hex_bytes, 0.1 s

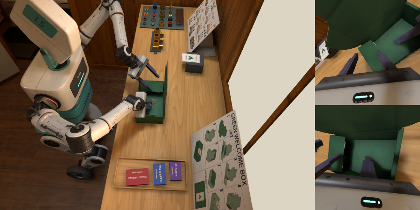R -23 1010 707, 29 83 48, -4 51 -86, 0. L -1 936 836, 59 81 -2, -48 34 -81, 75. Base. Camera 1029, 2 81 58, 100 -2 0

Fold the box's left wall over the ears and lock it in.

800800800800800800FF683B8097C37BD7F97FC6A6800800800
